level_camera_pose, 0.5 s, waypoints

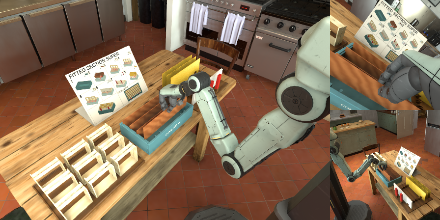R 28 713 757, -6 100 5, -75 -8 66, 0, tips 19 45 149, 31 63 150, 8 64 150, -13 51 69. Base. Camera 871, 2 69 72, 100 -2 0
R507678439494600505425492566000t500500500i500500500m500500500r500500500 B500500500

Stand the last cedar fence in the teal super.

R507682439494600505425492566000t501506498i499497499m500498499
